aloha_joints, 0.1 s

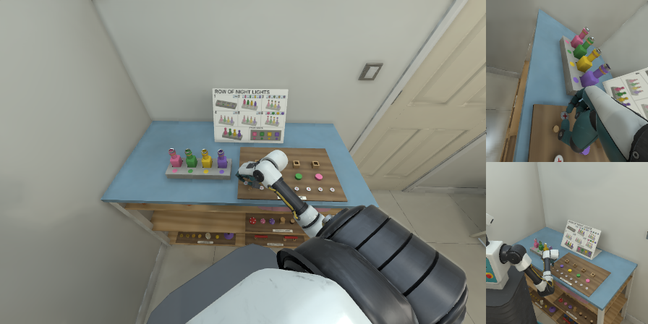R joints -5 26 119 37 -74 -14, 405 -278 50, 1 0 -100, 89 46 1, 6, tips 18 32 107, 18 61 108, 6 44 64, -10 41 58, -22 41 52. Torso joints 440. Base. Head -32 49. Camera 56 -47 680, 56 -34 -76, -52 -85 0
[-0.092, 0.461, 2.072, 0.639, -1.291, -0.239, 0.06, 0.018, 0.032, 0.107, 0.018, 0.061, 0.108, 0.006, 0.044, 0.064, -0.010, 0.041, 0.058, -0.022, 0.041, 0.052, 0.440, 0.000, 0.000, 0.000, -0.551, 0.854]

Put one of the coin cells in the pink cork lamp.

[0.074, 0.260, 2.065, 0.498, -1.507, -0.281, 0.00, 0.018, 0.034, 0.105, 0.019, 0.057, 0.106, 0.006, 0.044, 0.064, -0.010, 0.042, 0.057, -0.021, 0.041, 0.052, 0.440, 0.000, 0.000, 0.000, -0.550, 0.854]
